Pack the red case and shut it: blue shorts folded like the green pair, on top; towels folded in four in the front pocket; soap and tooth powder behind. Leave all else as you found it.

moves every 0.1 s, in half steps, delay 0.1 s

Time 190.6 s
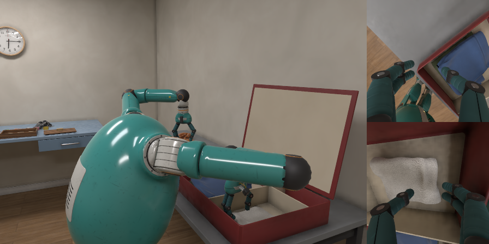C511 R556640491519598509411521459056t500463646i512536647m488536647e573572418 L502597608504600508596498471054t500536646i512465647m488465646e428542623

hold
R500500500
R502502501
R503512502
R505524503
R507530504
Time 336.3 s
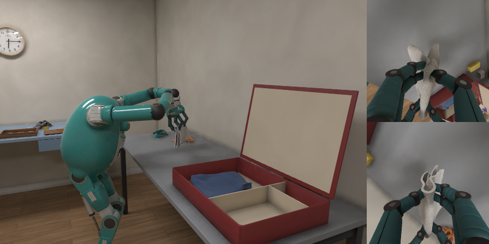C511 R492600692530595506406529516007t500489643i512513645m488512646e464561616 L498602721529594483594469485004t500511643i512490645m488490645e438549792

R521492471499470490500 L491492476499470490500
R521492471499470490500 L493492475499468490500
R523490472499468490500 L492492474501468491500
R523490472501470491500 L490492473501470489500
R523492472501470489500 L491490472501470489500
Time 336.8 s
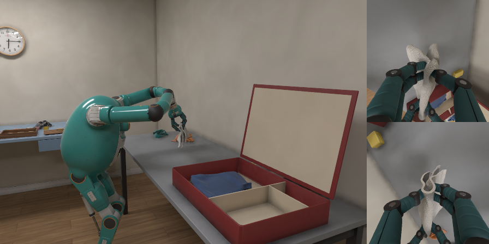C511 R498597685536592514408538489007t500489643i512513645m488512646e462561605 L496599715541591493591460511003t500511643i512490644m488491645e441546787

R522492473501470489500 L491492472501468489500t500480489
R524490474503470490500e489514459 L492492470503468490500
R523492476503470490500 L492492470503468490500e523480451
R523492476503468490500 L491490467503468490500
R522490478503472490500 L492490470503472490500t500480489
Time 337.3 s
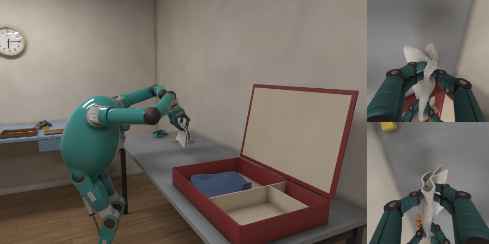C511 R504595679538588527419546465006t500489643i512513645m488512646e459564594 L493597707549587508580451535003t500510643i512491644m488491645e447542775

R513494485503482495500 L495496481503482495500i500516493
L499500495
R502500501
hold
hold
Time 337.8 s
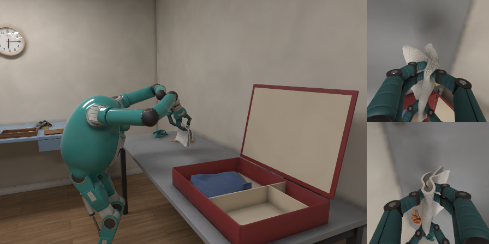C511 R505594677538587531423549459006t500489643i512513645m488512646e458565591 L493596704551585513576449540003t500510643i512491645m488491645e449541770

hold
hold
hold
hold
hold
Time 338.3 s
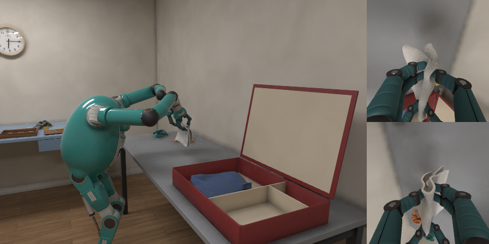C511 R505594677538587531423549459006t500489643i512513645m488512646e458565591 L493596704551585513576449540003t500510643i512491645m488491645e449541770

hold
hold
hold
hold
hold
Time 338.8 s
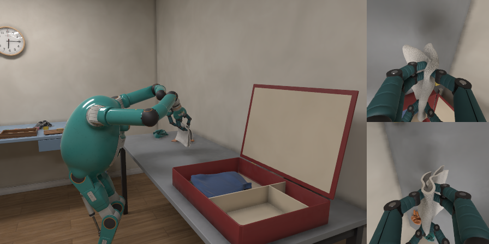C511 R505594677538587531423549459006t500489643i512513645m488512646e458565591 L493596704551585513576449540003t500510643i512491645m488491645e449541770

hold
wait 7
B501498500
B501496500
B502495500
B503493500
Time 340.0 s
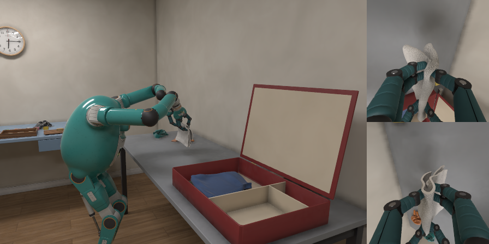C511 R506594676538587531423549459006t500489643i512513645m488512646e458565590 L493596703551585513576449540003t500510643i512491645m488491645e450541769

B504491500
B505489500
B506487500
B506485500
B507483500
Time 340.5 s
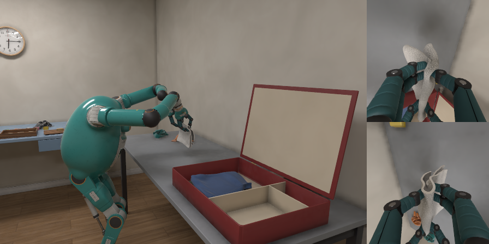C511 R509594671538587531423549459006t500489643i512513645m488512646e461565584 L496596698551585513576449540003t500510643i512491645m488491645e453541763

B508481500
B508480500
B509478500
B510477500
B511475500
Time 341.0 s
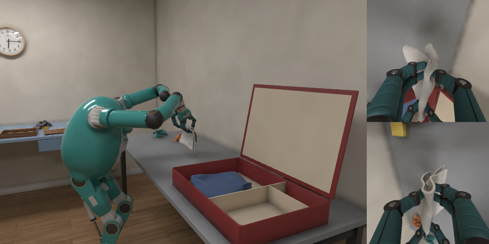C511 R513594660538587531423549459006t500489643i512513645m488512646e467565573 L501596687551585513576449540003t500510643i512491645m488491645e458541752

B511473500
B512472500
B512471500
B513469500
B513468500
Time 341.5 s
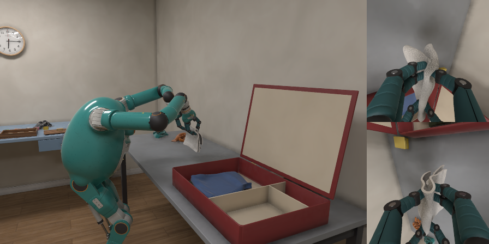C511 R521594646538587531423549459006t500489643i512513645m488512646e474565558 L508596672551585513576449540003t500510643i512491645m488491645e465541737

B514467500
B514466500
B515465500
B515464500
B516463499
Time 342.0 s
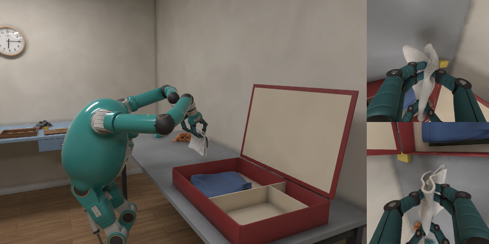C511 R529594628538587531423549459006t500489643i512513645m488512646e483565539 L517596654551585513576449540003t500510643i512491645m488491645e474541718

B516462499
B516461500
B516461500
B517460500
B517460500
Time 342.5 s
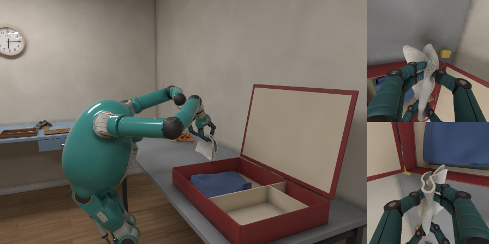C511 R539594607538587531423549459006t500489643i512513645m488512646e493565519 L527596634551585513576449540003t500510643i512491645m488491645e484541698

B517459500
B517459500
B517459500
B517459500
B517459500
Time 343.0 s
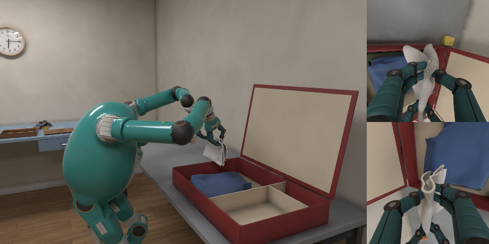C511 R549594585538587531423549459006t500489643i512513645m488512646e503565497 L537596612551585513576449540003t500510643i512491645m488491645e495541676

B517459500
B517459500
B517460500
B517460500
B517460499
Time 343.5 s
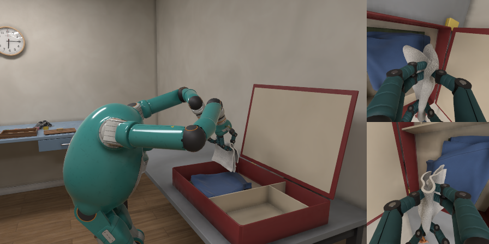C511 R560594563538587531423549459006t500489643i512513645m488512646e513565475 L548596590551585513576449540003t500510643i512491645m488491645e505541654

B517461499
B516462500
B516463500
B515463500
B515464500
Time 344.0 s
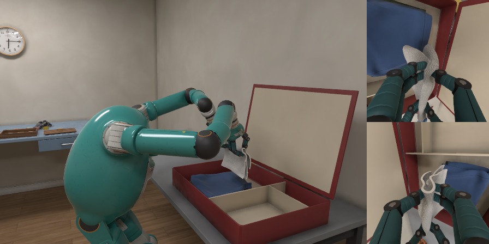C511 R570594543538587531423549459006t500489643i512513645m488512646e523565455 L557596570551585513576449540003t500510643i512491645m488491645e515541634

B515465500
B514466500
B513467500
B513469500
B513470500
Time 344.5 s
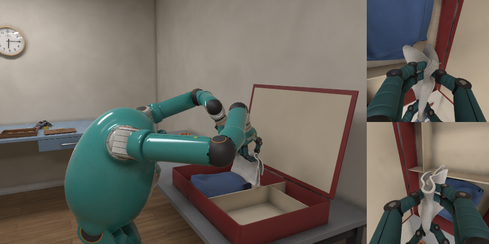C511 R578594525538587531423549459006t500489643i512513645m488512646e531565437 L566596552551585513576449540003t500510643i512491645m488491645e523541616

B512471500
B512473500
B511474500
B510475500
B509477500
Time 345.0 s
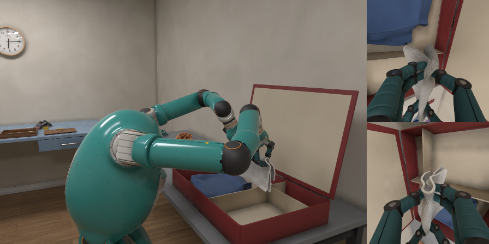C511 R585594510538587531423549459006t500489643i512513645m488512646e538565423 L573596537551585513576449540003t500510643i512491645m488491645e530541602

B509479500
B508481500
B508482500
B507484500
B506486500
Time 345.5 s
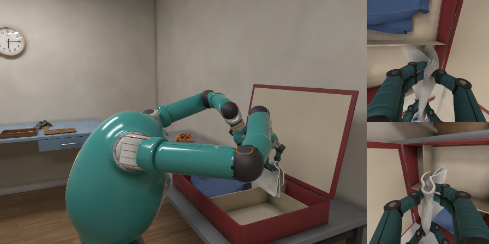C511 R590594499538587531423549459006t500489643i512513645m488512646e543565413 L578596526551585513576449540003t500510643i512491645m488491645e535541592

B505488500
B504490500
B503491500
B503493500
B502495500
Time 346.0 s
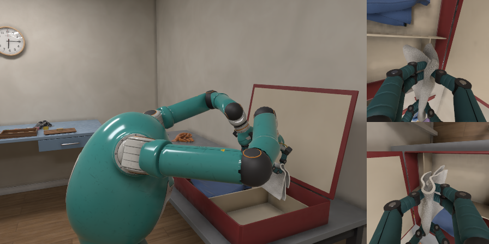C511 R593594494538587531423549459006t500489643i512513645m488512646e545565407 L581596521551585513576449540003t500510643i512491645m488491645e537541586

hold
hold
hold
hold
hold
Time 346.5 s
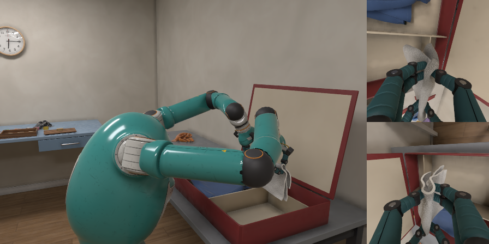C511 R593594493538587531423549459006t500489643i512513645m488512646e546565407 L581596520551585513576449540003t500510643i512491645m488491645e538541586

L500500500
hold
hold
R500500500
L500500500
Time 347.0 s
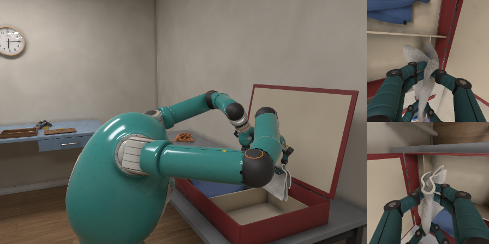C511 R593594493538587531423549459006t500489643i512513645m488512646e546565407 L581596520551585513576449540003t500510643i512491645m488491645e538541586

hold
hold
hold
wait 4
R504516500501498494500 L503518502503500495500
R508534502504498489500 L507534504504500489500
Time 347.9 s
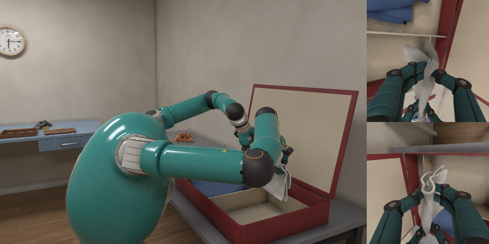C511 R594594493539587531423549460006t500489643i512513645m488512646e546565407 L581596520551585513576449540002t500510643i512491645m488491645e538542586

R511544501507500488500 L507542504505498487500
R511540501508500486500 L509540505505498487500t500479489
R511540501505500487500i500482492 L510540503507500488500m500515493
R510542503505500487500 L510542506507500488500i500516493
R510542503505500487500 L510542506505498487500m500516493
